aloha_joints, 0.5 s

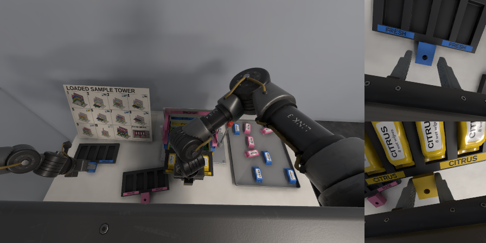R joints 76 -7 -121 114 -68 -24 33, 284 -21 99, 0 0 -100, -4 -100 0, 36. L joints 56 74 -111 112 -24 -32 111, 340 462 49, 26 -1 -96, 2 -100 1, 50. Torso joints 937. Base. Head 1 56. Camera 121 2 771, 56 1 -83, 2 -100 0
[0.973, 1.293, -1.935, 1.958, -0.423, -0.564, 1.936, 0.45, 1.333, -0.126, -2.115, 1.994, -1.190, -0.418, 0.570, 0.32, 0.937, 0.000, 0.000, 0.000, 0.017, 0.976]

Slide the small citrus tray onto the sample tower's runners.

[0.971, 1.289, -1.935, 1.953, -0.420, -0.563, 1.935, 0.45, 1.391, -0.039, -2.098, 1.811, -1.105, -0.298, 0.297, 0.18, 0.938, 0.000, 0.000, 0.000, 0.016, 0.976]
